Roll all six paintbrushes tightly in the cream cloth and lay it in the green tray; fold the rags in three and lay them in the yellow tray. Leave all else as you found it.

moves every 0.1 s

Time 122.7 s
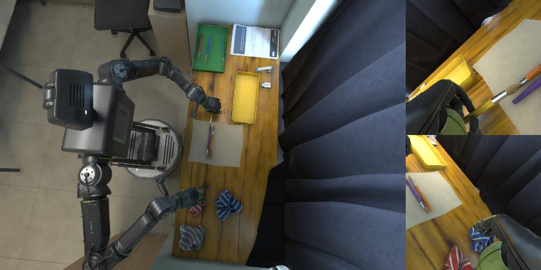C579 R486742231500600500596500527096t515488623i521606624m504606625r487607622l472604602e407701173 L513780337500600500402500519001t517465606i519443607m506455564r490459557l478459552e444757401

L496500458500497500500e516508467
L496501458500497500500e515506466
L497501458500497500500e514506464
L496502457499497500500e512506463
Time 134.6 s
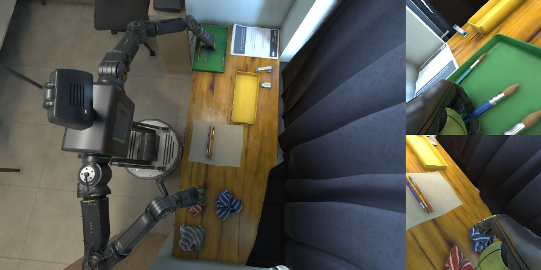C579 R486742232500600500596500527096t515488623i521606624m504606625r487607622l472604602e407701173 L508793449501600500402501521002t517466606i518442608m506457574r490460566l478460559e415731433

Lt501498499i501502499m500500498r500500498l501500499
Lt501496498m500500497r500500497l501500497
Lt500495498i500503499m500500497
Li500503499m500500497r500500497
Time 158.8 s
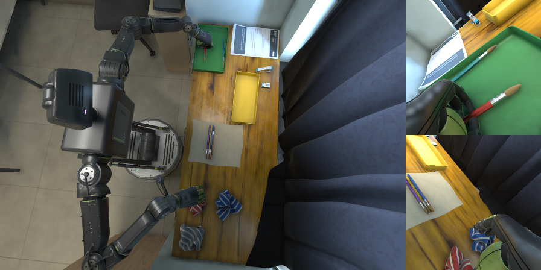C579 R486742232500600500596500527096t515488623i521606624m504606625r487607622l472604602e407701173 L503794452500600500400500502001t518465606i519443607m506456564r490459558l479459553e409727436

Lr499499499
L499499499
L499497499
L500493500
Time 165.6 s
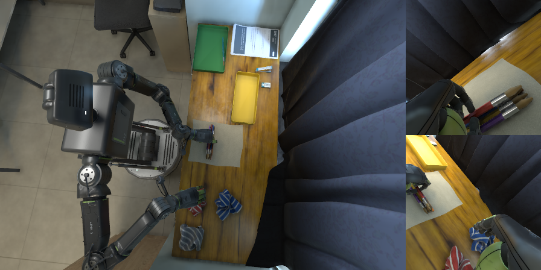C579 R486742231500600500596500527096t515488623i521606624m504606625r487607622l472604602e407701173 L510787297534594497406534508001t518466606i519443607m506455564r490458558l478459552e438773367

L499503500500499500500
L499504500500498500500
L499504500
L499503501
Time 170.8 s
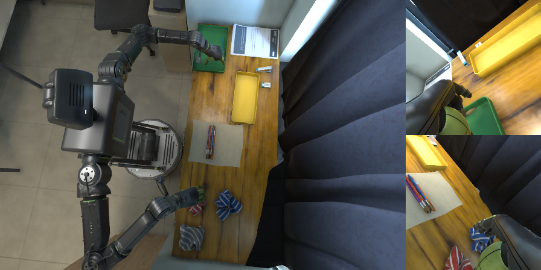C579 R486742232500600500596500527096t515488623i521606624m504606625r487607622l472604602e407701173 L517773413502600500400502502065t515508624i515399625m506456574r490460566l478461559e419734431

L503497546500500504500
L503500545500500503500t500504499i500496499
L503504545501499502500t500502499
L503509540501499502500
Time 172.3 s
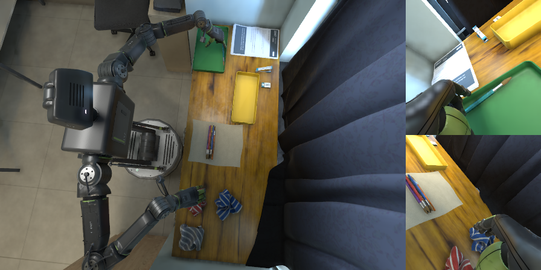C579 R486742232500600500596500527096t515488623i521606624m504606625r487607622l472604602e407701173 L520779446496600500400496502071t515512623i515395624m506456574r490460566l478461559e425733430

hold
L499499499
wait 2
L499501499
L499504499
L500507499
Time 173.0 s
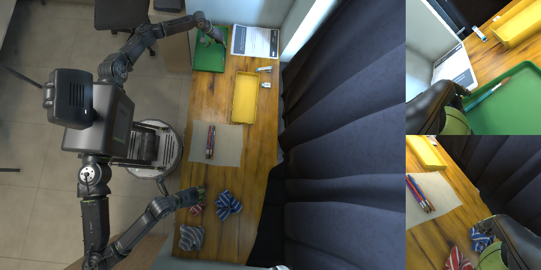C579 R486742232500600500596500527096t515488623i521606624m504606625r487607622l472604602e407701173 L520780445496600500400496502071t515512623i515395624m506456574r490460566l478461559e425733430

L500509499
L500511498
L500511498
L499510498
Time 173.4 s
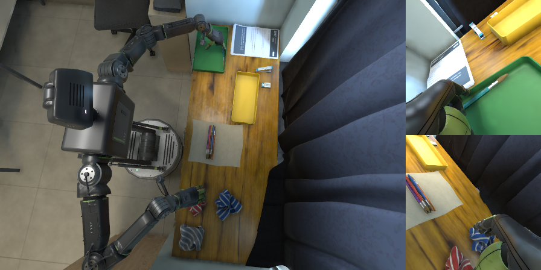C579 R486742232500600500596500527096t515488623i521606624m504606625r487607622l472604602e407701173 L520784445496600500400496502071t515512623i515395624m506456574r490460566l478461559e426735429

L498509499
L495507499
L492504500500500499500
L489503500
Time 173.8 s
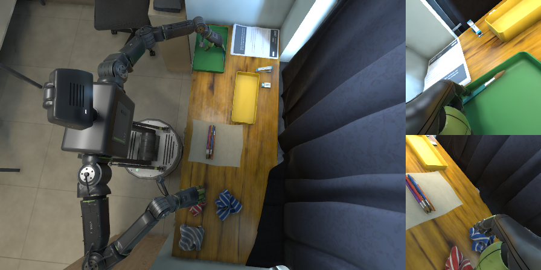C579 R486742232500600500596500527096t515488623i521606624m504606625r487607622l472604602e407701173 L519788445497600500400497502072t515512623i515393623m506456574r490460566l478461559e423736429

L487502500
L486501501i501502501
L486501501i501503501
L487501500
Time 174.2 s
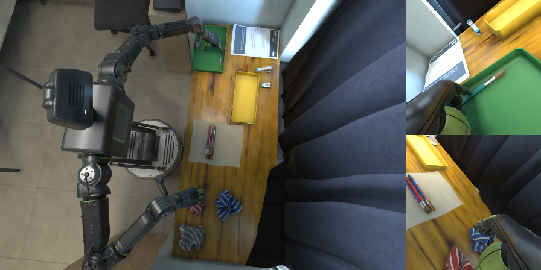C579 R486742232500600500596500527096t515488623i521606624m504606625r487607622l472604602e407701173 L514788445498600500400498502073t515512623i515392623m506456574r490460566l478461559e418735431

L487501500i500504501
L489501500i500505502
L492500499
L495500499
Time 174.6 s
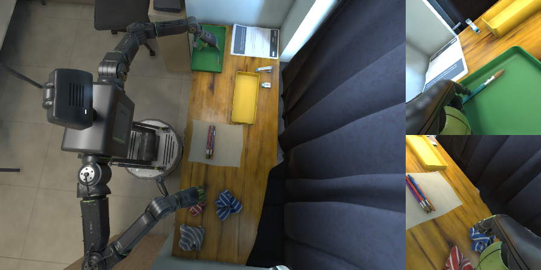C579 R486742232500600500596500527096t515488623i521606624m504606625r487607622l472604602e407701173 L510788445498600500400498502073t515512623i515392623m506456574r490460566l478461559e414733433

Li500506502
hold
hold
L499499499t500499501i500505502
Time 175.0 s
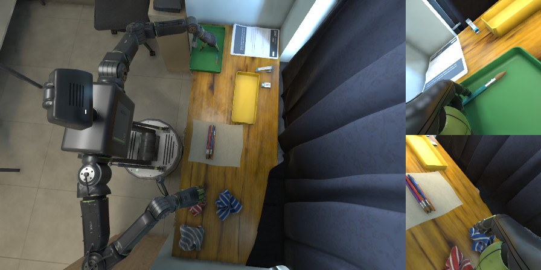C579 R486742232500600500596500527096t515488623i521606624m504606625r487607622l472604602e407701173 L509788445498600500400498502071t515512623i515396624m506456574r490460566l478461559e413733433

L499496500t500496501i500507502
L500492500t500497501
L501489500t500496501i500502500
L503489499t500494502i500499500m500500499r500500499
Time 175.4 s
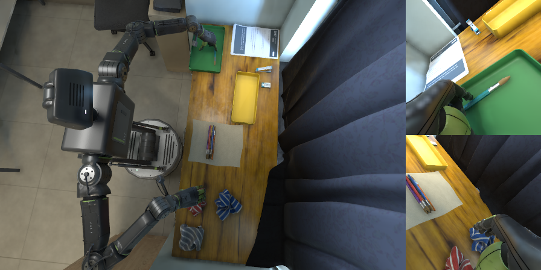C579 R486742232500600500596500527096t515488623i521606624m504606625r487607622l472604602e407701173 L509786445497600500400497502063t515509624i515405627m506456574r490460566l478461559e413732433

L504491499t500494502i500499500m500500497r500500497l501500497
L503495500t500497500i500498499m500500501r500500501l501500500
L502497500i500498499r500500501l500500501
L502499499i500498499m500500502l500500502
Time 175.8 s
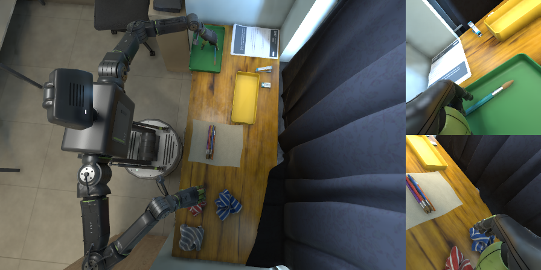C579 R486742232500600500596500527096t515488623i521606624m504606625r487607622l472604602e407701173 L511783445497600500400497502057t515503625i515406627m506456574r490460566l479461559e415731433

L502498499t500498499i500503498
L503499500t500496499
L503499500t500496500i500500499
L503499499501500499500t500495500i500489499
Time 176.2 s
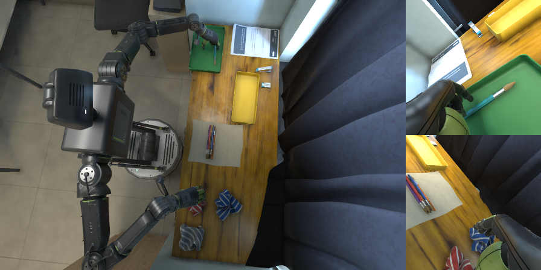C579 R486742232500600500596500527096t515488623i521606624m504606625r487607622l472604602e407701173 L512783445497600500400497502052t515500624i515409626m506456574r490460566l479461560e416732433

L503500499t500494496
L503500499t500495495i500494499
L503500500t500495493
L503500500t500497495
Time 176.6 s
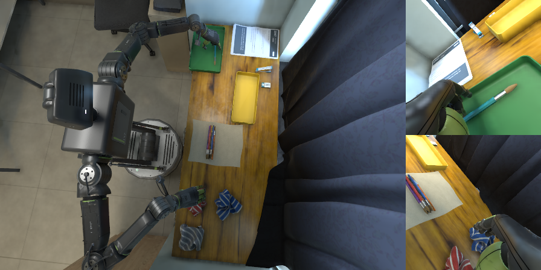C579 R486742232500600500596500527096t515488623i521606624m504606625r487607622l472604602e407701173 L514784445498600501400498502051t515493620i515399625m506456574r490460566l479461560e418733432

L503501499t500496497i500503501
L504500499t500495499i500509502m500500498r500500498l500500498
L503500499t500496493i500511500m500501500r500500501l501500500
L503500500t500497492i500509498r500500501l500500501
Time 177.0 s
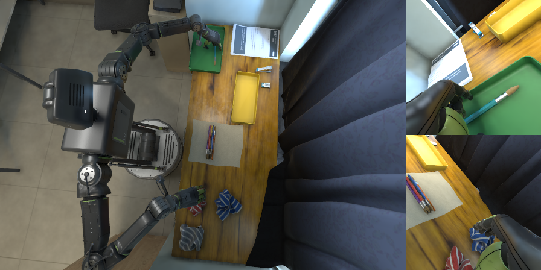C579 R486742232500600500596500527096t515488623i521606624m504606625r487607622l472604602e407701173 L515784445498600501400498502040t515487615i515407627m506456573r490460565l479461559e419734431

L503500500t501498492i500506493m500500501r500500501l500500501
L503500499500500499500t501495495i501511482
L504500499t501492498i501510484
L504500500t500497499i501509489
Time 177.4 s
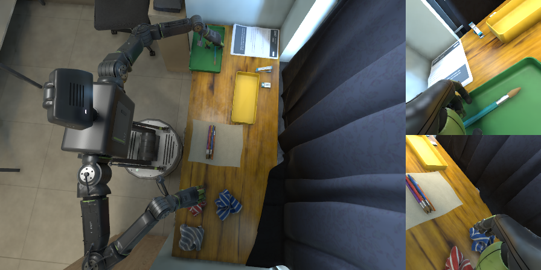C579 R486742232500600500596500527096t515488623i521606624m504606625r487607622l472604602e407701173 L517785445498600500400498502027t516481607i516422610m506456574r490460566l478461560e421735430

L503499500t500499500i499498502
L503500499t500496499i499501500m500500498r500500498l500500498
L503500499t501492500i501507499m499500500r500500499l501500500
L503500499t500498500i501509497r500500501
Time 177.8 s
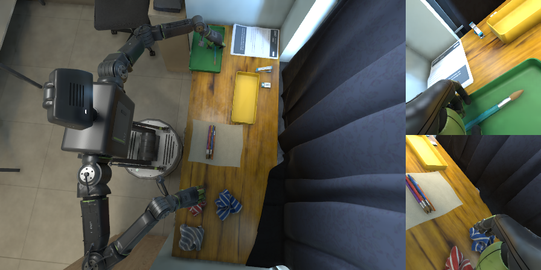C579 R486742232500600500596500527096t515488623i521606624m504606625r487607622l472604602e407701173 L519786445498600501400498502021t517476606i516425609m506456573r490460565l479461559e423736429

L503500500t501494500i501506499m500500501r500500501l500500501
L503500500i501505500
Li501505500
L500499499500500499500t499504500i500504499m500500499r500500499l500500499
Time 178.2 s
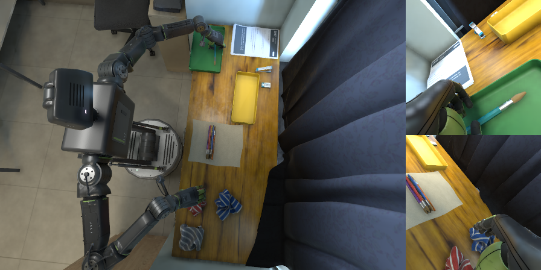C579 R486742232500600500596500527096t515488623i521606624m504606625r487607622l472604602e407701173 L520786445498600500400498502011t517471606i518433608m506456574r490460566l478461560e425736429

Lt500501500i500502500m500500501r500499500l501500500
Lt500502500i500502500m500500499r500499500
L500498500t501497499i501504499m500500498r500500498l500500498
Lt500499500i500501500m500499500r500501500l500500501
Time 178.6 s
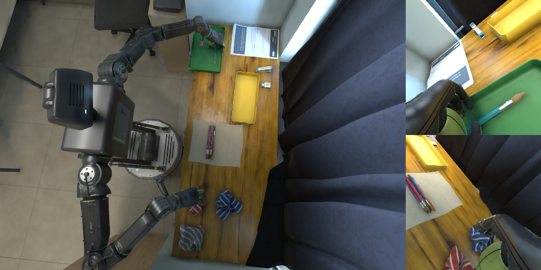C579 R486742232500600500596500527096t515488623i521606624m504606625r487607622l472604602e407701173 L520786445499600500400499502012t517473606i518436608m506457574r490459566l479461559e424736429

Lt500496499i500503499m500500499r500500499l500500499
Lt500499500i499498500m500500502r500500501l500500501
L498500499
L497502500t500501501
